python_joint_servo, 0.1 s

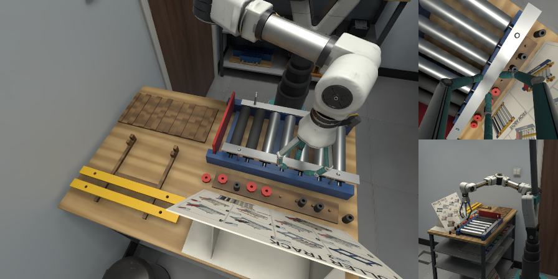R joints 110 16 -100 88 103 -86 70, 638 15 118, 0 -3 -100, 100 0 0, 43, tips 0 -19 203, 28 17 199, -28 17 200. Torso joints 267. Base. Camera 983 -86 683, -52 -24 -82, -32 95 -7
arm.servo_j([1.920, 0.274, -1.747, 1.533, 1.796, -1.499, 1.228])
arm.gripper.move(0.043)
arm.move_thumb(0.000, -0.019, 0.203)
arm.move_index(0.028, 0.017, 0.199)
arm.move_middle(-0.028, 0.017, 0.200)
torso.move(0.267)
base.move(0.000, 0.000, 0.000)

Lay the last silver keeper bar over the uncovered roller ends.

arm.servo_j([1.915, 0.273, -1.750, 1.530, 1.792, -1.496, 1.227])
arm.gripper.move(0.028)
arm.move_thumb(0.000, -0.003, 0.198)
arm.move_index(0.024, 0.007, 0.197)
arm.move_middle(-0.026, 0.007, 0.198)
